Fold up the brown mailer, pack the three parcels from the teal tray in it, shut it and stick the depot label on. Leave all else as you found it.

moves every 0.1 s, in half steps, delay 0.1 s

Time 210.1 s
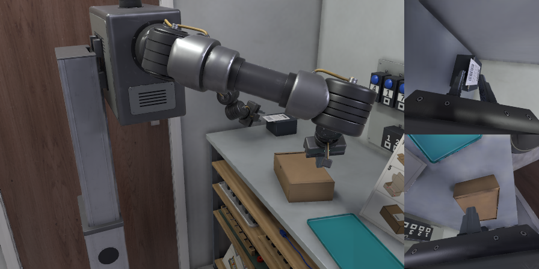C523 R586636511507586550400507502000e564556421 L564650666562539568544411511031e490563641

L505512507500500500497
L514526514500500500495e494534489
L521528519e490544488
L526522520e493540485
L533512515500500500500e503532479
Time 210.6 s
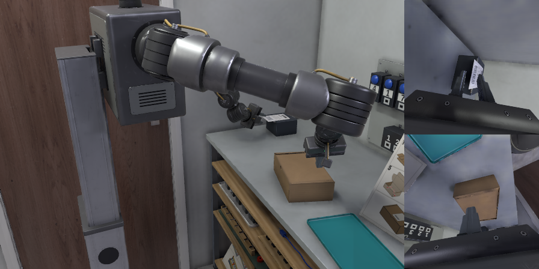C523 R586636511507586550400507502000e564556420 L567655669562539568544411512026e489570638

L536504510500500500482e505528479
L525498506e502516488
L510496500500500500488
R500502502 L508496501
R505504503 L504514499
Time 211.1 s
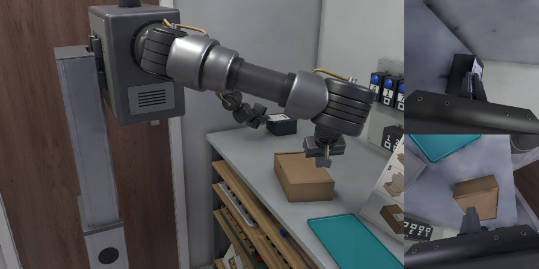C523 R585636511508586550400508502000e564556421 L573653671562537569542410511000e489573636

L506512499
L504510501
R503500504 L506502501
R502502502 L510492500
R503502504 L515476504
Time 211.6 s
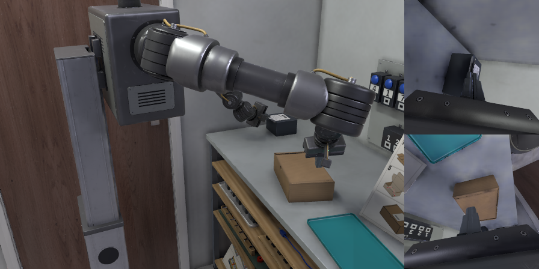C523 R585636511507586550400508502000e564556421 L573652671562539569543411511000e489572637

L523460506
L521452507
R500498500 L518444499
R504498510502500500500 L502426475500502500500
R508500521502500502500 L487420447
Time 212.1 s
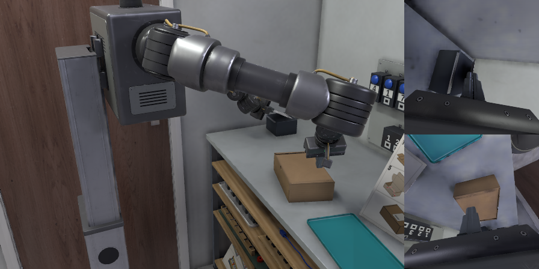C523 R586637511507586550400507502000e564556421 L578643672562539568544411512000e490565640

R509500527502498502500 L487446413500504500500e497464517
R509498529504498501500 L497480383500506500500e516496487
R513500526504500501500 L502498366500508500500
R512502524504500501500 L501502362500506500500
R513500526504498501500 L500502364500506500500
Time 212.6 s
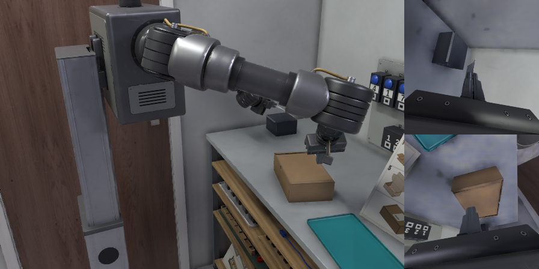C523 R588637519506585553400506501000e565558427 L576631644565540565545411509000e491561640

R509498527504498501500 L500502368500506500500
R509498529504500501500 L500500368500508500500
R511500527504500501500 L500500366500508500500
R510500525 L502500366500506498500
R510500525502498502500 L502502364500506498500
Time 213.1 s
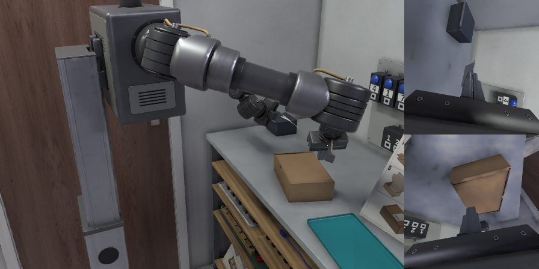C523 R591636526504583556400504500000e567559433 L576631609569540560545411507000e498572626

R510498525504500501500 L500500368502506500500
R509498527504500501500 L500500368500508500500
R511500527504500501500 L500500368500508500500
R511500529504498501500 L500500366500506500500
R511500527504498501500 L500500366500506500500
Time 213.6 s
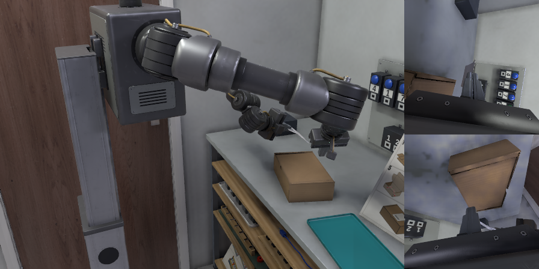C523 R594636533502581559400503500000e567560439 L577631574573540556545411504000e506581604

R511498527 L500504368500508500500
R511498527504500501500 L500514376500508500500
R508498525 L498524393
R505500515502500502500 L499520435
L500508478500502500500
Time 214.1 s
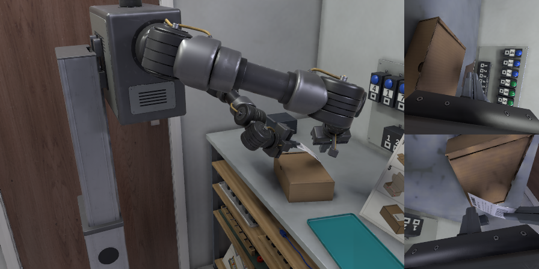C523 R597636540501579561400502499000e568561445 L577635542575540553546411502000e509584579

hold
hold
hold
hold
hold
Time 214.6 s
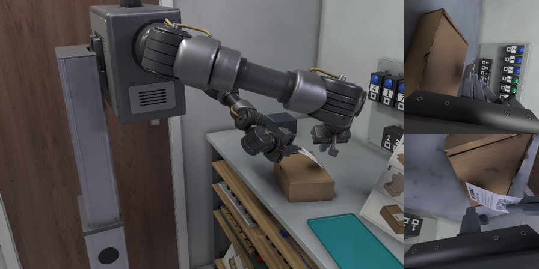C523 R597636540500579562400501499000e568561445 L577635541576540552546411501000e509584579

R500498498
hold
hold
L498500500
hold
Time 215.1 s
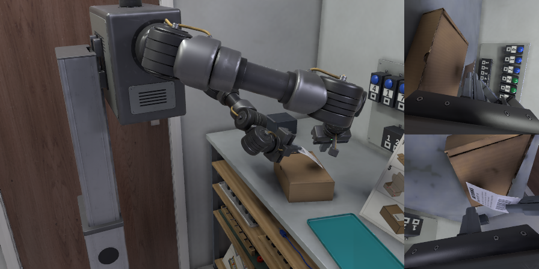C523 R597636540500579562400501499000e568561445 L577635541576540552546411501000e509584579

R494506503 L498510500
R488518510 L498524500
R480528515 L492536501
R480530515 L484536501
R484530511 L480536501
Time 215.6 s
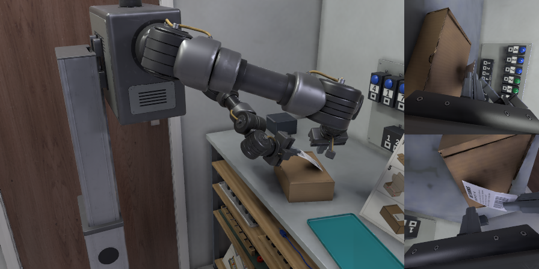C523 R594640542500579562400501499000e567565447 L576641541576539552546411501000e508586577

R487532508 L482536499
R491536506 L486538498
R496538501e496514513 L489538498
R500536498e495514509 L492530499
R502528500e495512509 L496514501
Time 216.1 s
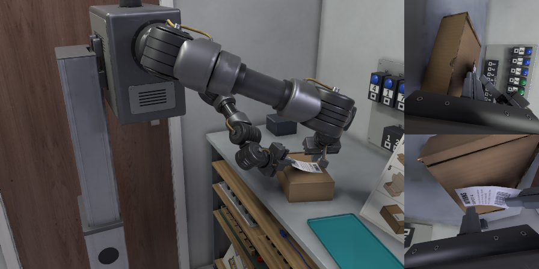C523 R592650543500579561400501499000e565569450 L572651541576539552545411501000e506589574

R498524502
R498520500
R498518498 L498500500500500500510
R500514498 L498498500
hold
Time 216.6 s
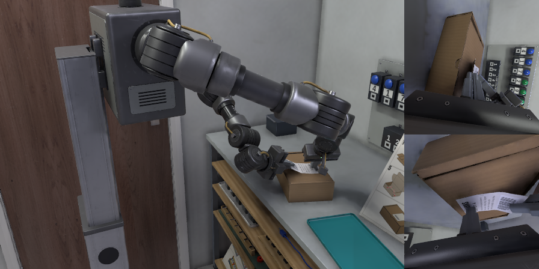C523 R592654543501578562400502499000e564572451 L572651541576539552545411501000e506589574

L498498500
L493496497
L482490491
L471488485
L464486482
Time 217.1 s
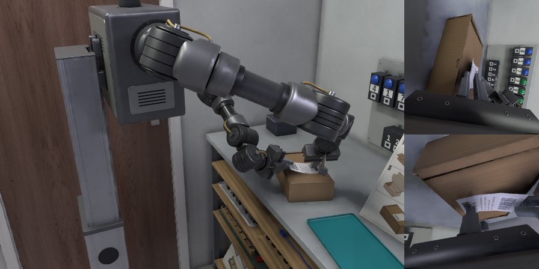C523 R592654543501578562400502499000e564572451 L568649540576539552545411501010e505590575

R498504500 L467480499500502500508
R494492499 L478472536500508500500
R478488500 L485468567500510500521
R456490501 L485466580500510500500
R447504501 L485464580500510500515
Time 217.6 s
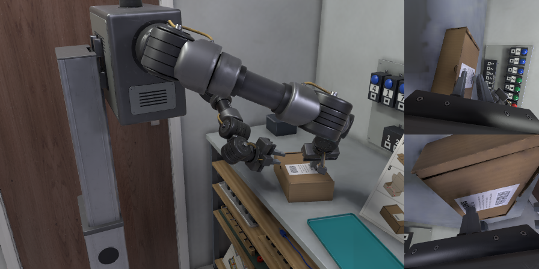C523 R589652543500579562400501499000e564572448 L562643547578540548546411499031e506587592

R467516497 L487464577500508500500
R488520498 L489466577500508500515
R498514500 L491468577502508500500
R496506501 L494476560
R492492499 L499490531
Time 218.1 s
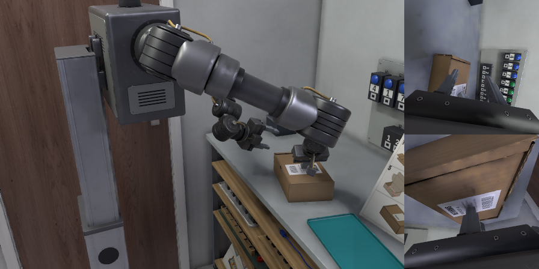C523 R583654543501578562400502499000e563574446 L558634567582539541545411495060e504576613

R476486500 L501498508500500500500
R455490499
R449506496
R467518497
R486520500
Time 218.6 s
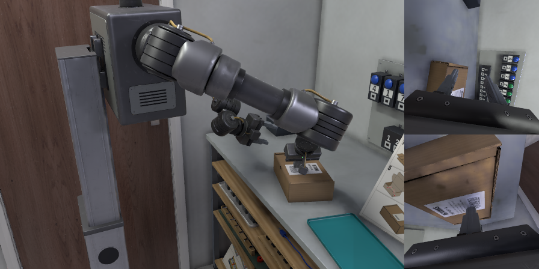C523 R574653543501579562400501499000e562576443 L558633569582539541545411495060e504576614

L500502502
R499488494498498500510e507486495
R500446486498498500509e517462479
R503412467500500500533e517446455
R500412441e509444432
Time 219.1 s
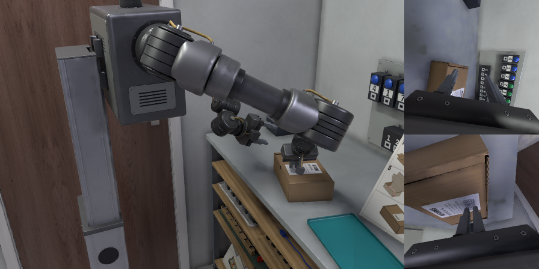C523 R574647541501579561400502499008e564570438 L558633569582540541545411495060e504576614

R499424421500500502540e501446419
R500434415500500502539
R503452435
R503476469
R499494494500498500500
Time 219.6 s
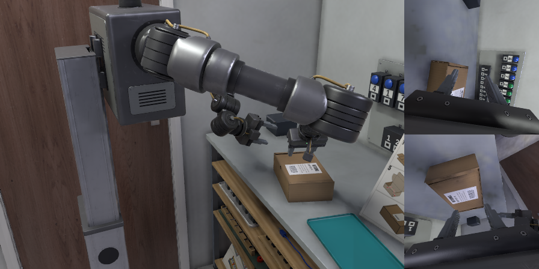C523 R574631524501579562400501499060e563560422 L558633569582539541545411495060e504576614

hold
R500500502
hold
hold
hold
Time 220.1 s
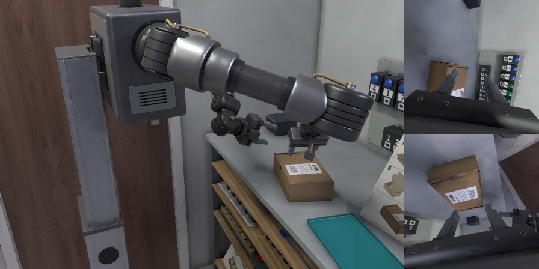C523 R574630523500579562400501498060e563559421 L558633569582539541545411495060e504576614

hold
hold
hold
hold
hold
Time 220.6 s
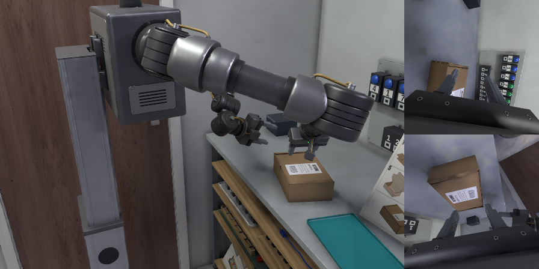C523 R574630523500579562400501498060e563559421 L558633569582539541545411495060e504576614

hold
hold
hold
hold
hold
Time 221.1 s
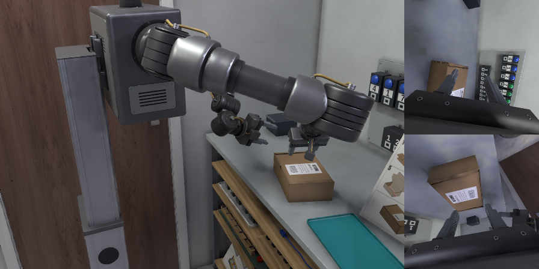C523 R574630523500579562400501498060e563559421 L558633569582539541545411495060e504576614

done
